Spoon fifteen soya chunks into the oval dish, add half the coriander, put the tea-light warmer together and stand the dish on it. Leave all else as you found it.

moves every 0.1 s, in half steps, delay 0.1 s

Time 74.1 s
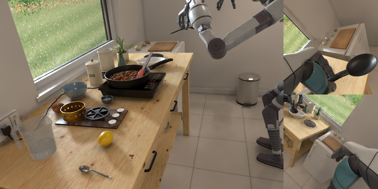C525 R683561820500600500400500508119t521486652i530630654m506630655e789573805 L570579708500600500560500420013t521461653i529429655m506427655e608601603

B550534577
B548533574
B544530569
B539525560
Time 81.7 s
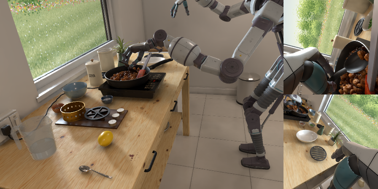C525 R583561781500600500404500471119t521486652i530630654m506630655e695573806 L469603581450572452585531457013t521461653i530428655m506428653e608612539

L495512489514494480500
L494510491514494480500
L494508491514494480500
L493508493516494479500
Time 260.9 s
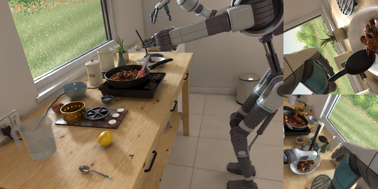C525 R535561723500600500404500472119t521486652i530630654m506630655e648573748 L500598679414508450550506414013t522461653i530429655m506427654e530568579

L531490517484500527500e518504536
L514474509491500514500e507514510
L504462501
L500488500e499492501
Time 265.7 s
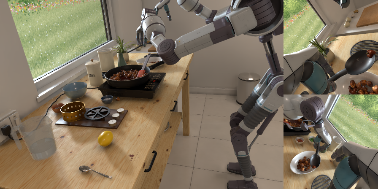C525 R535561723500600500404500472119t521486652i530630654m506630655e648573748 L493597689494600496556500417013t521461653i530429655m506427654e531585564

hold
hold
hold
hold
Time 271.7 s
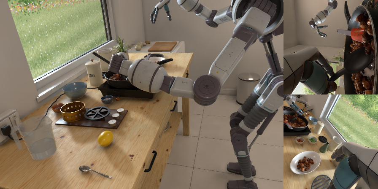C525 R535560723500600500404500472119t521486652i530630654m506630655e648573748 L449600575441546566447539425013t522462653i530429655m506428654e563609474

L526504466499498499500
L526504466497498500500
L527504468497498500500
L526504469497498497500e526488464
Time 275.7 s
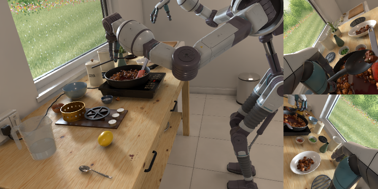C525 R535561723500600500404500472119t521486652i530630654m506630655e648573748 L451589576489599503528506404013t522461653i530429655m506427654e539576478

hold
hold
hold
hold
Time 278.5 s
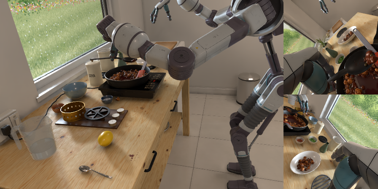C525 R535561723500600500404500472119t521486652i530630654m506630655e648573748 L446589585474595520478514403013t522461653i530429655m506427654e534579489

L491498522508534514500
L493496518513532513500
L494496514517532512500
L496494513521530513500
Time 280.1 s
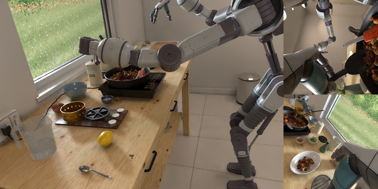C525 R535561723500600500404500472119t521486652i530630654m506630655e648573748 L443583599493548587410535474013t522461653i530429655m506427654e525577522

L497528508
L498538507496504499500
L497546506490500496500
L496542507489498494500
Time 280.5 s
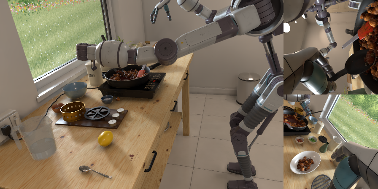C525 R535561723500600500404500472119t521486652i530630654m506630655e648573748 L442589601499544590408535482013t522461653i530429655m506427654e523575529

L496544507489498494500
L496544504490498496500
L496534496
L496524482500498500500
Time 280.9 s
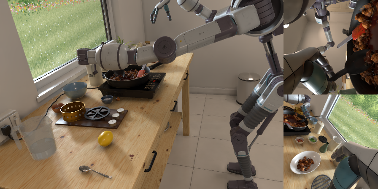C525 R535561723500600500404500472119t521486652i530630654m506630655e648573748 L442598602500550587410537479013t522461653i530429655m506427654e522573532

L498512466504496501500
L498508458506496500500
L498506455504496501500
L496500459t501483495m500502499
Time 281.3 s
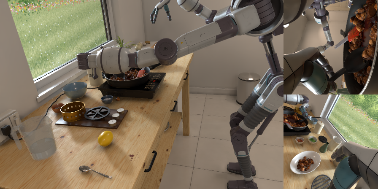C525 R535561723500600500404500472119t521486652i530630654m506630655e648573748 L441601595498547588410538477013t522461653i530429655m506428654e524576527

L498504460499498501500e503500469
L496502459499498501500
L498504458499498501500
L498504458499498501500
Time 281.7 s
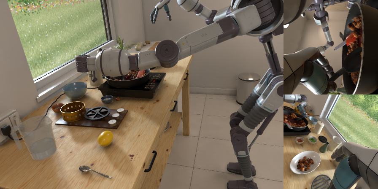C525 R535561723500600500404500472119t521486652i530630654m506630655e648573748 L440601586496548588410536476013t522461653i530429655m506427654e524577521

L496504459496498501500
L498502463
L499502479
L500502492
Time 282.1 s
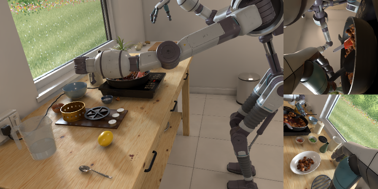C525 R535561723500600500404500472119t521486652i530630654m506630655e648573748 L440602578494549587410536474013t521461653i530429655m506427654e525577517

hold
hold
hold
hold
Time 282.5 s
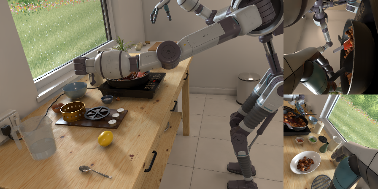C525 R535561723500600500404500472119t521486652i530630654m506630655e648573748 L440602578494549587410536474013t521461653i530429655m506427654e525576517

hold
hold
L499504501491496503500
L497506506483494503500
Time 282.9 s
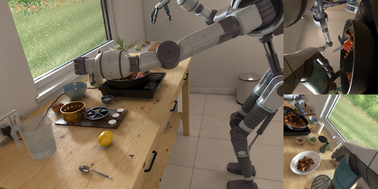C525 R535561723500600500404500472119t521486652i530630654m506630655e648573748 L440602578494550586410535473013t521461653i530429655m506427654e525577516

L500510506479494504500
L500510508479492504500
L498512507476492504500
L497510508477492502500
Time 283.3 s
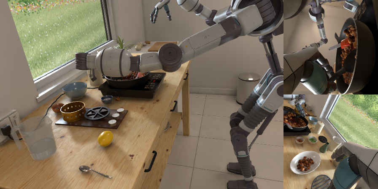C525 R535561723500600500404500472119t521486652i530630654m506630655e648573748 L439605579488563577411528463013t521461653i530429655m506427654e527580512

L498510507477492502500
L498510507477492505500
L500502506476492510500e505496473
L501500504476492510500
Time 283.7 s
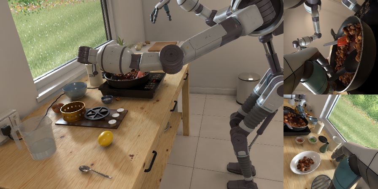C525 R535561723500600500404500472119t521486652i530630654m506630655e648573748 L438607581482574564413518454013t521461653i530429655m506427654e528580508

L503496503477492511500
L503496503477492511500
L500484506476494510500
L498470507476494507500
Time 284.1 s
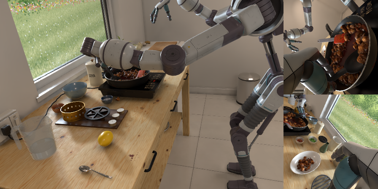C525 R535561723500600500404500472119t521486652i530630654m506630655e648573748 L438607581472583549415503447013t522461653i530428655m506428654e529579504

L498452510475496502500
L498438513475498497500
L497430517478500491500
L496436515479500484500
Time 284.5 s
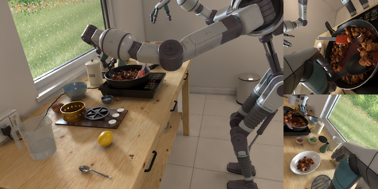C525 R535560723500600500404500472119t521486652i530630654m506630655e648573748 L438597582471590533417493445013t521461653i530429655m506427654e524569509

L497446514482496484500
L500454511485492487500
L504472504489484489500e493474510
L507484499494476491500
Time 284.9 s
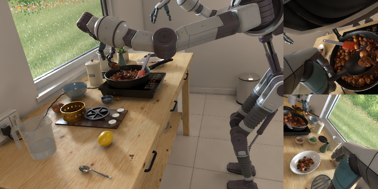C525 R535561723500600500404500472119t521486652i530630654m506630655e648573748 L438587584479596521418495443013t521461653i530429655m506427654e521559517

L511498492499470493500
L511502492500468494500
L511502492500468494500
L513502493501468496500
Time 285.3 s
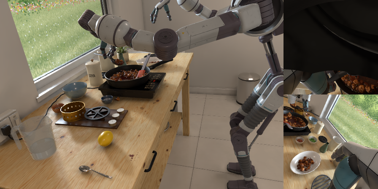C525 R535561723500600500404500472119t521486652i530630654m506630655e648573748 L440586583480597515432497427013t521461653i530429655m506427654e523564509

L513504493501468496500
L513504493501468496500
L511502492501468496500t504484495m500504499
L513502490501468496500
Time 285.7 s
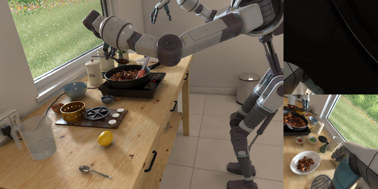C525 R535561723500600500404500472119t521486652i530630654m506630655e648573748 L442586581480597510451499413013t521461653i530429655m506427654e526569501

L511504492500468494500
L513504493502468493500e518512461
L513502493503468494500
L513502493501468496500
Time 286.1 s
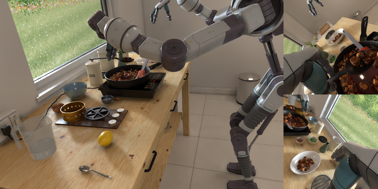C525 R535561723500600500404500472119t521486652i530630654m506630655e648573748 L445587580482598506473501404013t522461653i530429655m506427654e530572493

L511504492501468496500
L511502492501468496500
L511504492500468494500
L511502495500468494500
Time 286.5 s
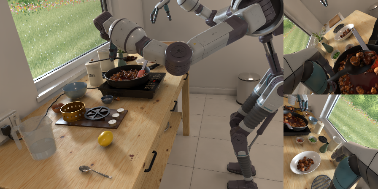C525 R535561723500600500404500472119t521486652i530630654m506630655e648573748 L448588578485599502497502400013t522461653i530429655m506427654e534574486

L510504493501468496500
L510504493501470496500
L510500493500474497500
L509500494500480497500
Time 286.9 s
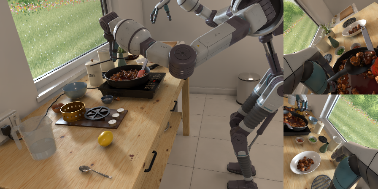C525 R535561723500600500404500472119t521486652i530630654m506630655e648573748 L450589576488599499520501402013t522461653i530429655m506427654e537575481

hold
hold
L499500499500500500500
hold
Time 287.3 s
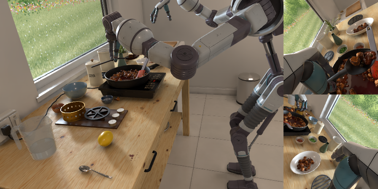C525 R535561723500600500404500472119t521486652i530630654m506630655e648573748 L451589576489599498526501403013t522461653i530429655m506427654e537575480

L500500500
hold
hold
hold
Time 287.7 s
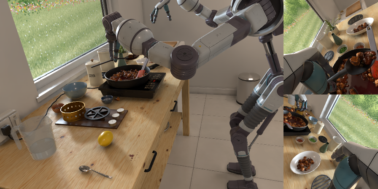C525 R535561723500600500404500472119t521486652i530630654m506630655e648573748 L451589576489599498526501403013t522461653i530429655m506427654e537575480

hold
hold
hold
hold
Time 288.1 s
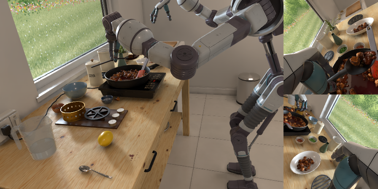C525 R535561723500600500404500472119t521486652i530630654m506630655e648573748 L451589576489599498526501403013t522461653i530429655m506427654e537575480

hold
hold
hold
hold
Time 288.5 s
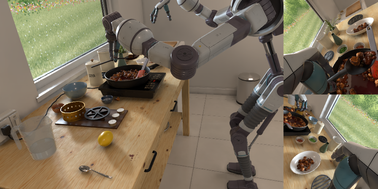C525 R535561723500600500404500472119t521486652i530630654m506630655e648573748 L451589576489599498526501403013t522461653i530429655m506427654e537575480

hold
hold
hold
hold
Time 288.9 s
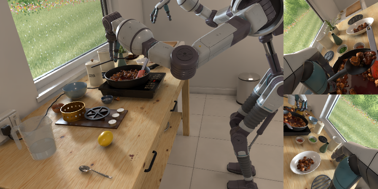C525 R535561723500600500404500472119t521486652i530630654m506630655e648573748 L451589576489599498526501403013t522461653i530429655m506427654e537575480

hold
hold
hold
L505496520500498500500
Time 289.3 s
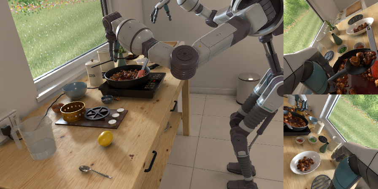C525 R535561723500600500404500472119t521486652i530630654m506630655e648573748 L451589576489599498526501403013t522461653i530429655m506427654e537575480

L514492543500496497500
L519488565500494497500e483496531
L521488577500494497500e481494538
L524488582500494497500
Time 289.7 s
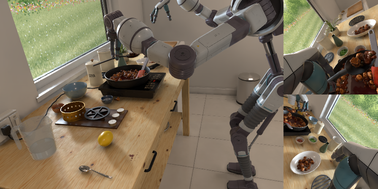C525 R535561723500600500404500472119t521486652i530630654m506630655e648573748 L453587585490600498529501404013t522461653i530429655m506427654e534575486

L526486584501494496500
L526490584501494496500
L526492587501494496500
L524492588500494497500
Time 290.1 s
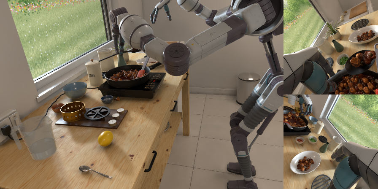C525 R535561723500600500404500472119t521486652i530630654m506630655e648573748 L459585603494600498533500406013t522461653i530429655m506427654e530575497

L526496587500494497500
L526498587503494497500
L526500587503494497500
L524504582500494497500e485498556
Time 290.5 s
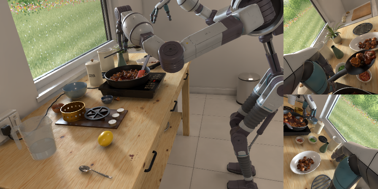C525 R535561723500600500404500472119t521486652i530630654m506630655e648573748 L464584621496600499538500407013t522461653i530429655m506427654e526576510

L526510581500494497500e488498556
L523518578500492497500e494506554
L523524578503494497500
L522534571503494497500
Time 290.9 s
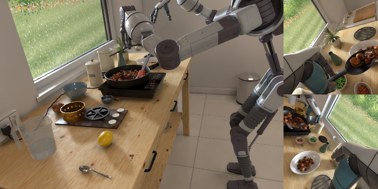C525 R535560723500600500404500472119t521486652i530630654m506630655e648573748 L469587638499600498542499409013t522461653i530429655m506427654e524577522

L522540568501494499500
L520548567500496497500
L519554565500496497500
L517560561501496499500
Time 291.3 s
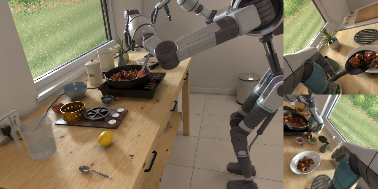C525 R535560723500600500404500472119t521486652i530630654m506630655e648573748 L474596652501600498545498411013t522461653i530429655m506427654e525581533

L518562558501496499500
L518560555501496499500
L516554551501496499500e509520533
L514540540501496499500
